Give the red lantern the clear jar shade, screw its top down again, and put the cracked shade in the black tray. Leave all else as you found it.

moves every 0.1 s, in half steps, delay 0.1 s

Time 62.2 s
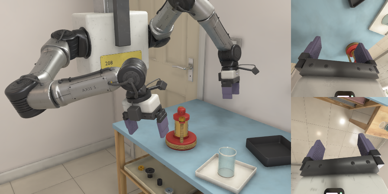C520 R498595432521597508585486449094e410568443 L588605535506598484446490417094e534500521

hold
R500498500 L500498500
R500490500e500490500 L500490500e500490500
R500480500e500480500 L500480500e500480500
R500470500e500470500 L500470500e500470500
R500464500e500464500 L500464500e500464500
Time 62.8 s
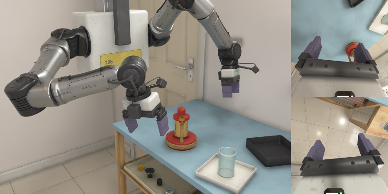C520 R498593432521597508585486449094e410566443 L588603535506598484446490417094e534497521

R500454500e500456500 L500454500e497456501
R500446500e503452499 L501446498e495450502
R500448500e503454499 L501448498e496452501
R500454500e500456500 L500454500e500456500
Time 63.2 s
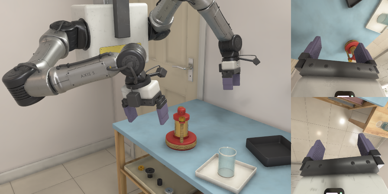C520 R498583432521597508585486449094e411558443 L588594535507598484446490417094e533489521

R500460500e500456500 L499460502e503458499
R500456500e500454500 L500456500e500454500
R500452500e500454500 L500452500e499454502
R500456500e500456500 L500456500e500456500
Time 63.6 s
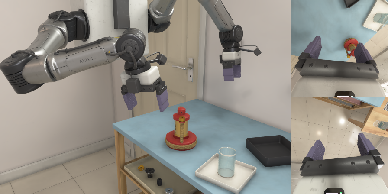C520 R498574432521597508585486449094e411549443 L588584535506598484446490417094e533479521

R500456500e500456500 L500456500e500456500
R500458500e500458500 L500458500e501458498
R500456500e500456500 L500456500e500456500
R500460500e500458500 L500458500e500458500
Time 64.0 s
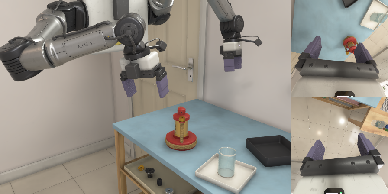C520 R498564432521597508585486449094e411539443 L588575535506598484446490417094e533470521

R500458500e500458500 L500460500e502458501
R500458500e500458500 L500458500e500458500
R500458500e500458500 L500458500e500458500
R500458500e500458500 L500456500e500458500
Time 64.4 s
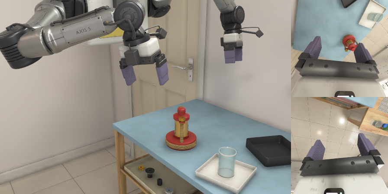C520 R498556432521597508585486449094e411531443 L588566535506598484446490417094e533461521

R500458500e500456500 L500458500e500458500
R500456500e500456500 L500458500e500458500
R500458500e500458500 L500460500e500458500
R500460500e500460500 L500460500e502460501
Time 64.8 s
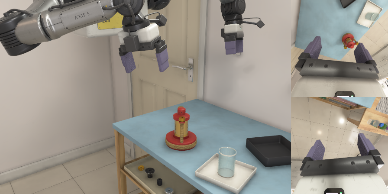C520 R498547432521597508585486449094e411522443 L588557535506598484446490417094e533453521

R500462500e500460500 L500460500e500460500
R500462500e500462500 L500460500e500460500
R500460500e500460500 L500460500e500460500
R500460500e500460500 L500460500e500460500
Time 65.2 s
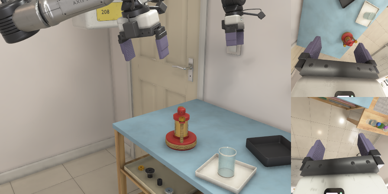C520 R498539432521597508585486449094e411513443 L588549535506598484446490417094e533444521

R500464500e500462500 L500464500e503462499
R500472500e499466502 L500472500e508468496
R500482500e499476502 L500482500e506478496
hold
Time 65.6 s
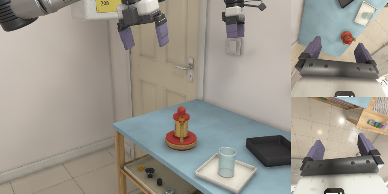C520 R498531432521597508585486449094e410506443 L588542535506598484446490417094e533436521

hold
hold
hold
hold
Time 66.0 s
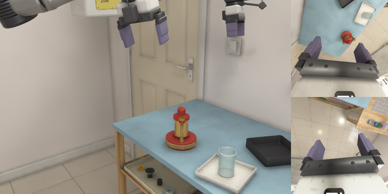C520 R498531432521597508585486449094e410504443 L588541535506598484446490417094e534435521

R499522534508502496472 L493508508500504500460
R499548565516504495500 L488516515500510500460
R498566586522506493500 L481524523500514500460
R499562584520506492500 L481526525500514500460
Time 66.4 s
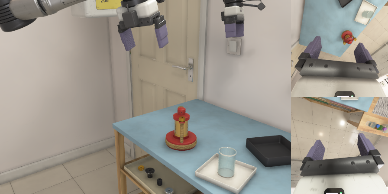C520 R498535439523596513584487448094e409508445 L587543536506598484443490418093e535436520

R498562586520506492500 L478530526500516500460
R500562587522506491500 L477532530500518500461
R500564587522506491500 L474534531500520500500
R499562584522504491500 L472536533500522500500
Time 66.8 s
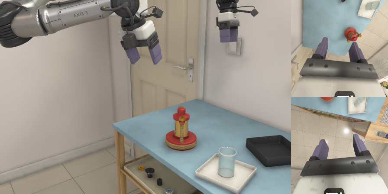C520 R498548456530592526581490442066e404519449 L583548542504598483434490426056e537441519

R498562586520504490500 L471536535500522500500
R498562586520504490500e478546528 L473538535500522500500
R498562586520504490500 L473538535500522500500
R499562584520506490500 L471538535500522500500
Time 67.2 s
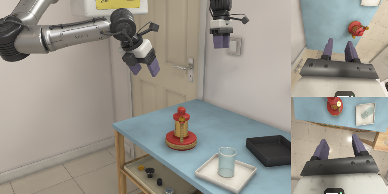C520 R498561474537585538579494438066e400529455 L577556549501598482423490437035e541449516

R499562584518506489500 L471538535500522500500
R499562584519504488500 L471538535500522500500
R499560584519504488500 L474536533500520500500
R499562584519504488500 L476532532502518501500
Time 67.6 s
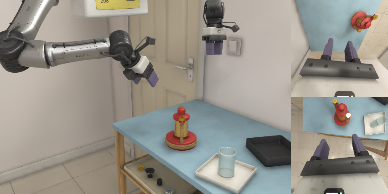C520 R498574491544576548576496435066e396540463 L571564556499598482414490450035e543460514

R499562584519504488500 L478530528502518501500
R499560584519504488500 L479528524500516500500
R499560582517504489500 L481526523500514500500
R498554573515504488500 L485520520500512500500
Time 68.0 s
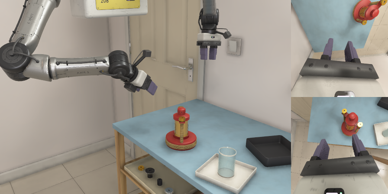C520 R498587509552564556574499433066e393550474 L566571562496598483408490461035e545471513

R499534546509502492500 L492512512
L497504503
hold
R501498498
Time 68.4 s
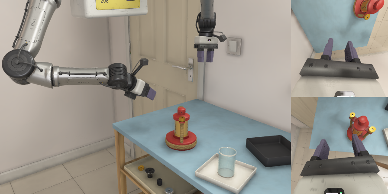C520 R498595519556558559573500431066e391555481 L564573565496598483406490466035e546476513

hold
B501500503
B504500508
B506500515
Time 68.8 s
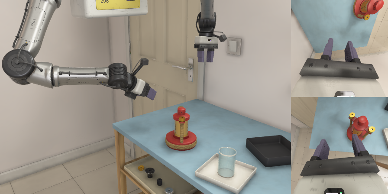C520 R498594519556558559573500431066e392555481 L564573565496598483406490466035e546476513

B509500522
B512500528
B516500534
B519499540
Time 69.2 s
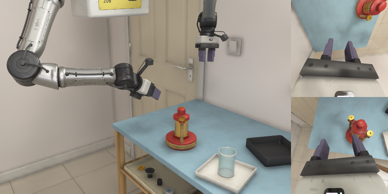C520 R503594519553558562577500436066e399555475 L567573568497598483409490461035e551476515

B522498546
B525497552
B528496557
B532495561
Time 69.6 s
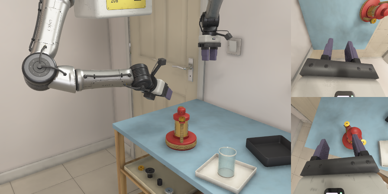C520 R514594517544558569584500446066e417555460 L572573574499598483414490449035e563476520

B535492566
B538489570
B542487574
B544484577
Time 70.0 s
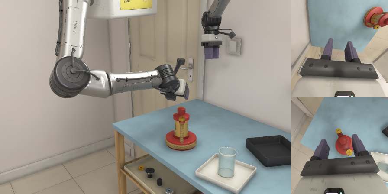C520 R531594516531558576593500463066e446555441 L576573582502598483425490434035e578476527

B546479581
B547475584
B548472586
B548468587
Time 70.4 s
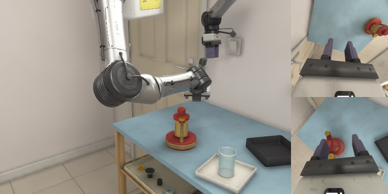C520 R549594513512558581599500485066e484555421 L578573588506598483442490419035e593476535

B547464589
B546460590
B543457590
B540454589
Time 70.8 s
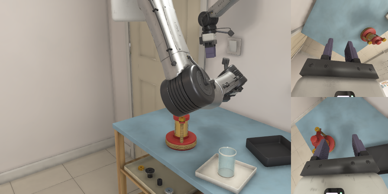C520 R567594510492558581599500510066e527555405 L576573590510598485465490407035e604476542

B537452589
B533451588
B529450587
B525450585
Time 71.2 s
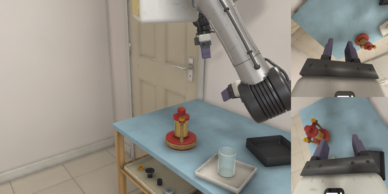C520 R581594507471558576594500535066e569555395 L570573587513598489490490401035e608476548

B521451583
R500500500 B516453580
B513455576
B510458572
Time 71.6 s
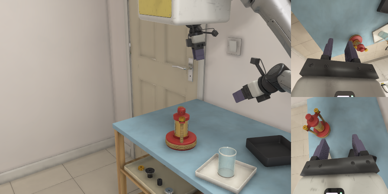C520 R589594505454558567582500557066e604555393 L559573580516598492513490401035e605476551

B507461568
B504465564
B502468559
B500471554
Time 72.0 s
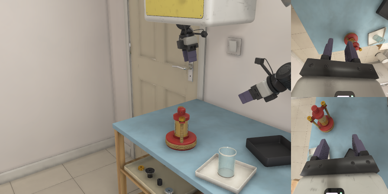C520 R592594503441558557570500572066e629555397 L547573570517598495533490406035e599476551

B499475549
B499479543
B499482537
B498485531
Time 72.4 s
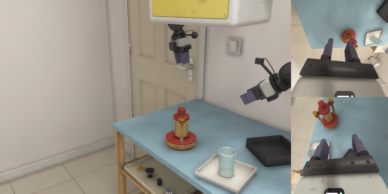C520 R592594502434558548558500581066e643555402 L538573562517598498546490412035e592476551

B498489525
B499492519
B499495512
B499497506
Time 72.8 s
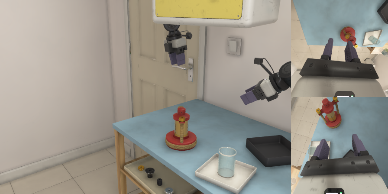C520 R591594502430558543552500585066e650555406 L533573558517598499552490415035e587476550

hold
hold
hold
hold
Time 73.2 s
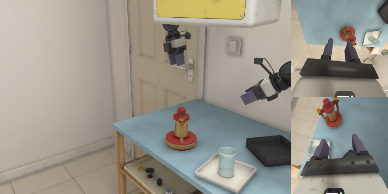C520 R591594502430558542551500586066e651555406 L532573557517598499553490416035e587476550

hold
L499500502
L497502503502500501500
L494506504504498501500
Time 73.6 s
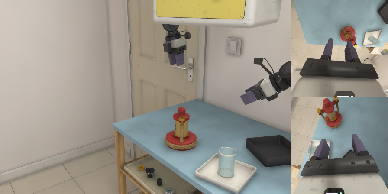C520 R591594501430558542551500586066e651555406 L532573557517598499553490416035e587476550

L491508508506498502500
L490508511508498501500e500522500
L487510514510498501500e503526499
L482514515509496503500e503530499
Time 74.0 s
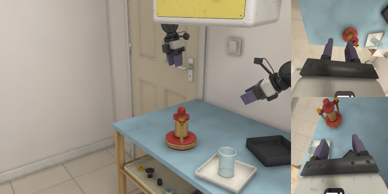C520 R591594502430558542551500586066e651555406 L530575559517599504555494416035e587479550

L479514518511496504500e498536499
L476514521516498503500e501540498
L475514523518498504500e499542497
L470518526519498507500e496546499
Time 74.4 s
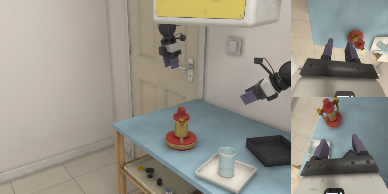C520 R591594502430558542551500586066e651555406 L526578563514598514556504417035e587486550

L467516529521498507500e498550495
L462514529523500508500e494558494
L461512529525502508500e492560493
L457510532526504509500e491564490
